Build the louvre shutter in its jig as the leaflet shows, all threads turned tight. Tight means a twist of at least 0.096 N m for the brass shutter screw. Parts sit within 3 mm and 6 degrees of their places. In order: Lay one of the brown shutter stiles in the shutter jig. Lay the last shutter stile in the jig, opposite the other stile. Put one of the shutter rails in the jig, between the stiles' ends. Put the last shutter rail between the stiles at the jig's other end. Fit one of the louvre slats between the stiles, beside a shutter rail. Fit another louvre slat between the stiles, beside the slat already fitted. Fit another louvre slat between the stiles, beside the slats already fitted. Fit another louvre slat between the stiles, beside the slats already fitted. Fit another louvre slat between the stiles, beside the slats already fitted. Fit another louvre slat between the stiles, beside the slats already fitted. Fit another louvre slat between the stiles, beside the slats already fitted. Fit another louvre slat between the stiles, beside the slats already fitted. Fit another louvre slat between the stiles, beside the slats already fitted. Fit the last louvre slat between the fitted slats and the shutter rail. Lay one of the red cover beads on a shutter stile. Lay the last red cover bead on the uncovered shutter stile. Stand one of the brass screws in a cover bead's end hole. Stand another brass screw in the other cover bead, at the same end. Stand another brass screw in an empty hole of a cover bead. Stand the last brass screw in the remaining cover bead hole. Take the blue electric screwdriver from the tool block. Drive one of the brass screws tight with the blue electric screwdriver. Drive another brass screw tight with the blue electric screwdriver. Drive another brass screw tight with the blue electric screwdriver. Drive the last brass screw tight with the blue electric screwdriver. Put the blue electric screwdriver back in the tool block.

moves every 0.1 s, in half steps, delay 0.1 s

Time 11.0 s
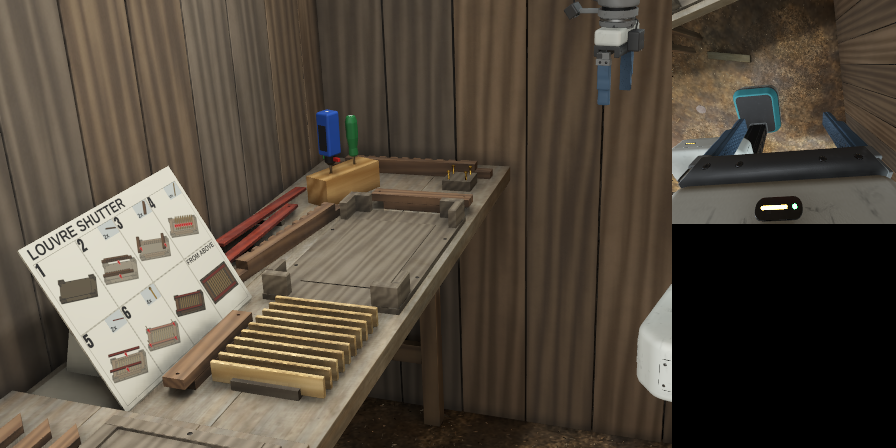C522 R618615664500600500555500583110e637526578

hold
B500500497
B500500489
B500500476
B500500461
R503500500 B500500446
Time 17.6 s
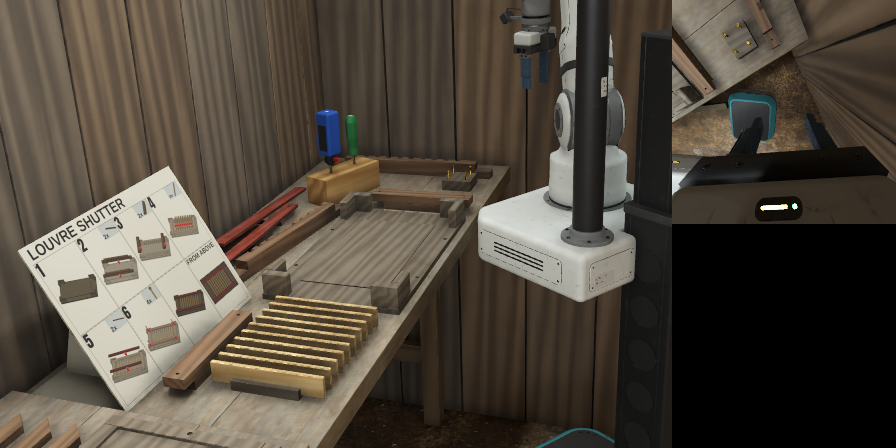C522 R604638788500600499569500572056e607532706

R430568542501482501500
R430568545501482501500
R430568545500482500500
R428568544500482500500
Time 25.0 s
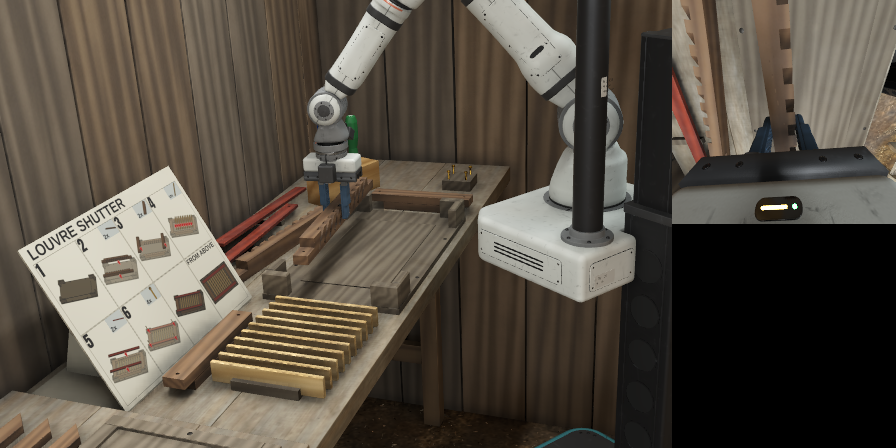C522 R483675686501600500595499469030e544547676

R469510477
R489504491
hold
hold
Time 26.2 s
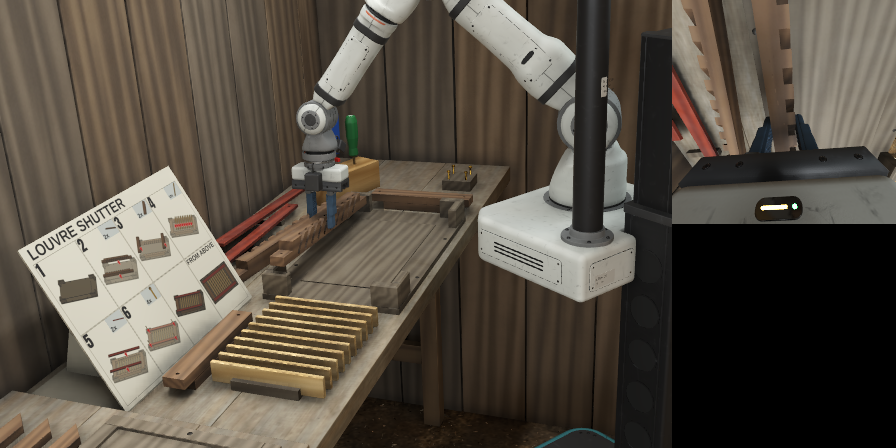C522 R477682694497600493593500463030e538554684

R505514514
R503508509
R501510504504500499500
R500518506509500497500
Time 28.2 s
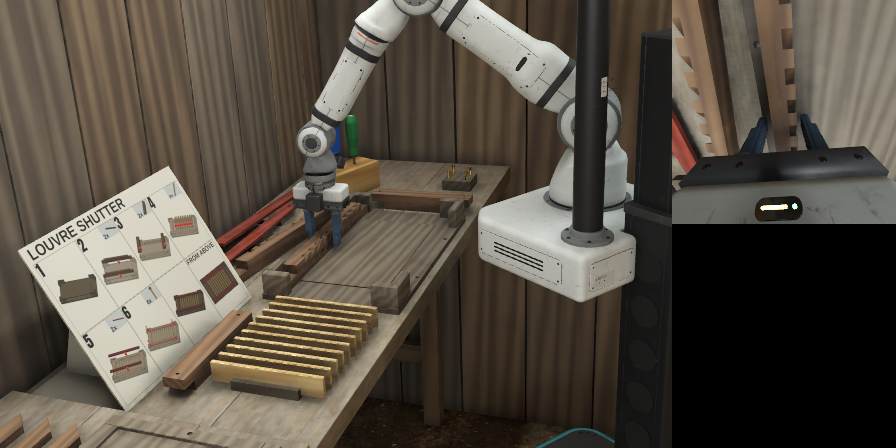C522 R477693699500600500593500464047e532561685

hold
hold
R501474499
R499448499
R494430497500502500500
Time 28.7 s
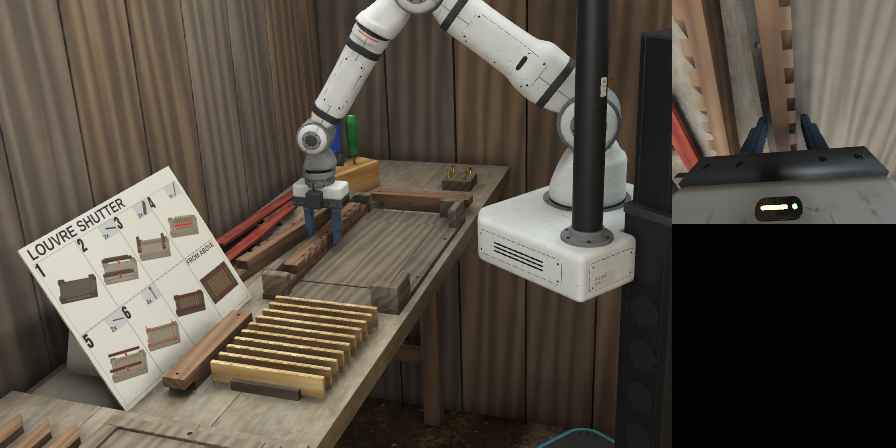C522 R477690699500600500593500464047e533560685

R486434494
R461454485500504500500
R436478476500506500500
R414498468499510499500
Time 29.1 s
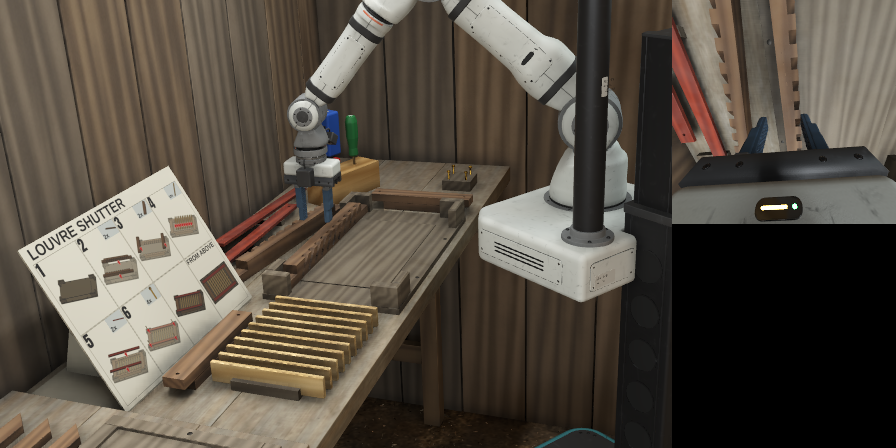C522 R474679697499600500593501462047e538554682

R402506464500510500500
R400508462500510500500
R403510462500510500500
R419508470499510501500
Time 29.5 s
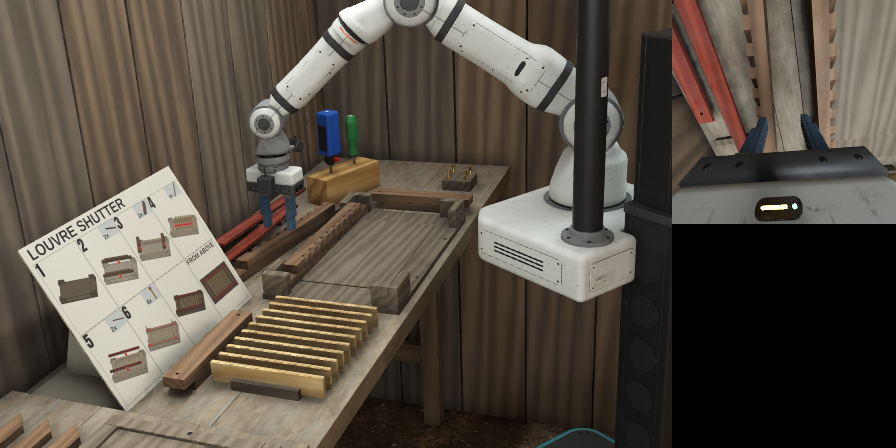C522 R452680689501600500589499455047e528565678

R440506477
R468502486500504503500
hold
R500500500500500500500
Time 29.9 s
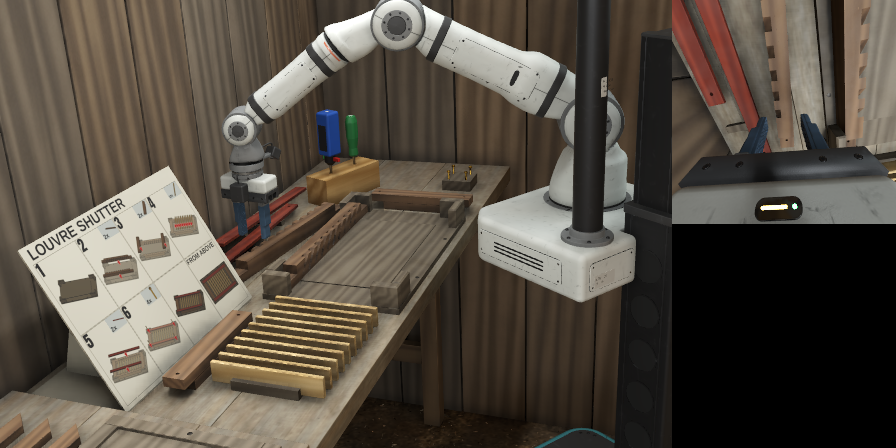C522 R442681684500600500587500451047e521574676

R501498501
hold
R503500506
R515504527
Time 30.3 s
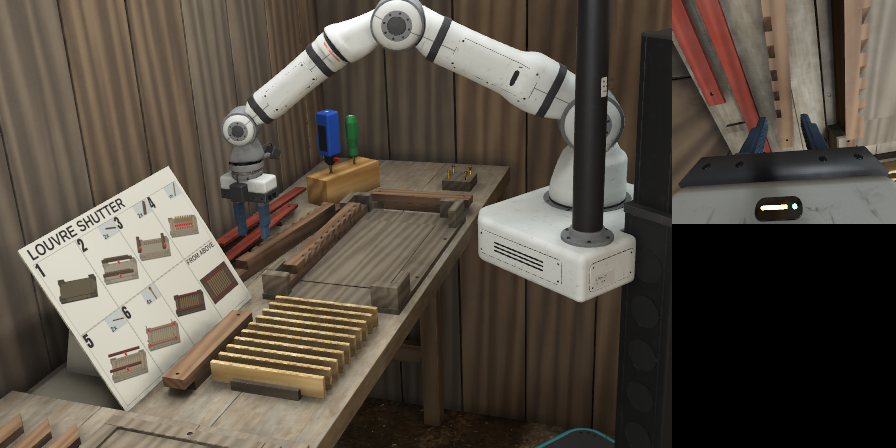C522 R442681685500600500587500451047e521575676

R528510550
R542516573
R547518585
R550518588
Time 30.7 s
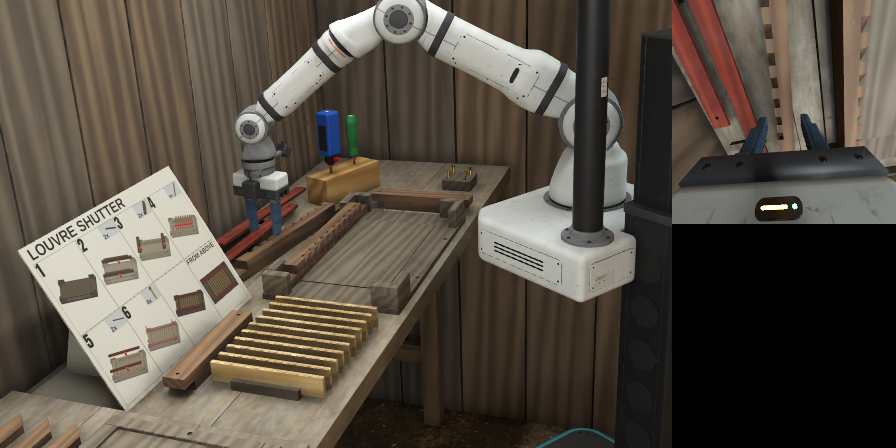C522 R448683696500600499587500451047e523573681

R548520582
R537530562
R522540537
R510546516
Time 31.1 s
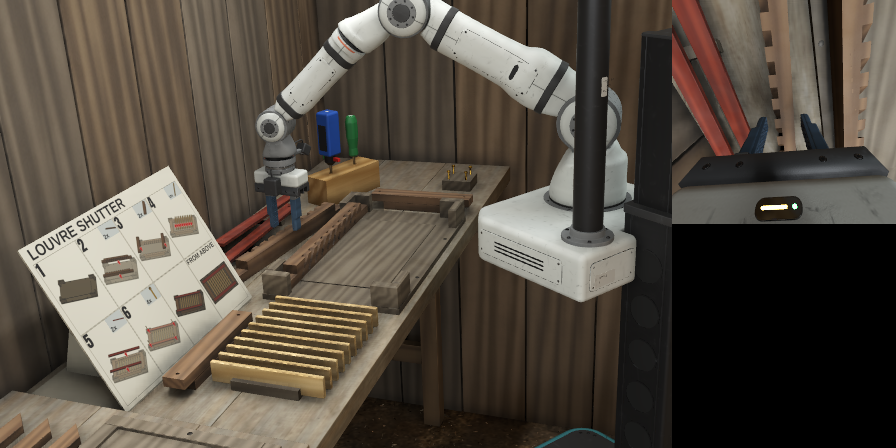C522 R456689711500600499587500451047e526571690

R501542504
R500526500
hold
hold
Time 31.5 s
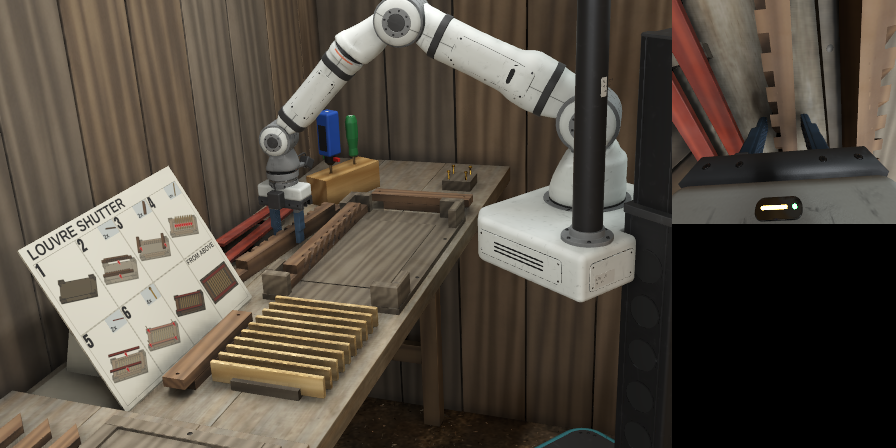C522 R457696712500600499587500452047e524576692

R500498500500500500472
hold
hold
hold
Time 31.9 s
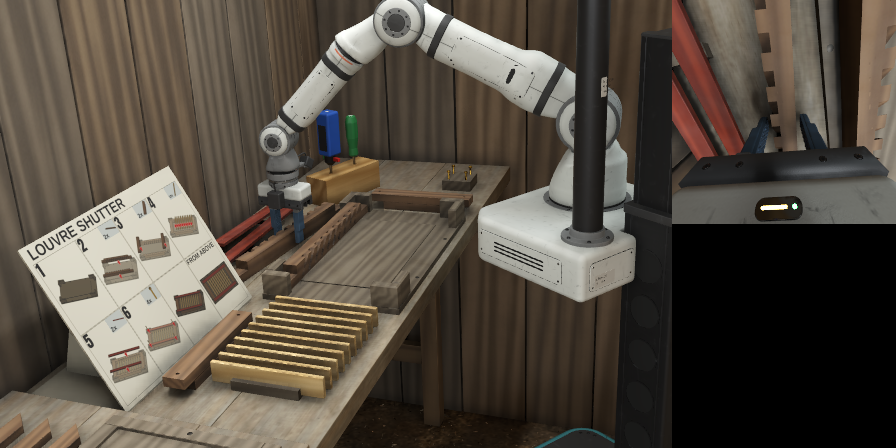C522 R457696712500600499587500452040e524576692

hold
hold
hold
hold
R500474500
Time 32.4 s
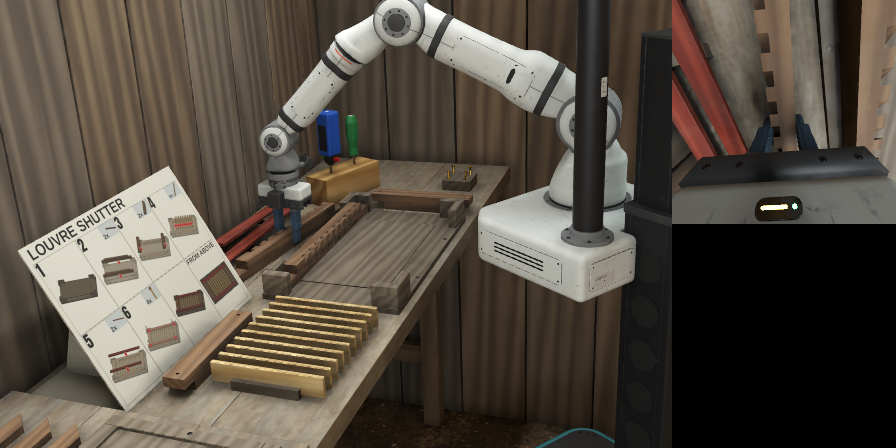C522 R457696712500600499587500452030e524576692

R501446499
R506422492501498501500
R513418482500494500500
R523434472500492500500
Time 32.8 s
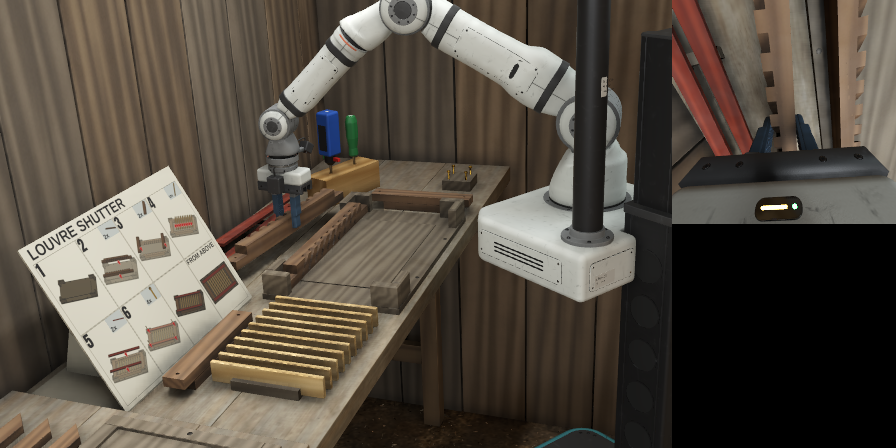C522 R458685711500600500588500452030e527570690

R539456463500490500500
R563474453500490500500
R582480447
R595484446499496499500
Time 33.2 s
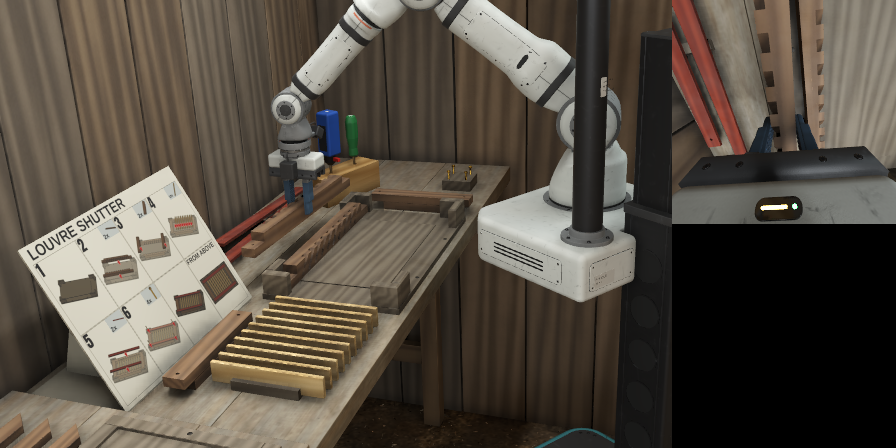C522 R467677703499600500591500458030e535559686

R598486446499496499500
R596488447500496500500
R597490449
R597490449500498500500
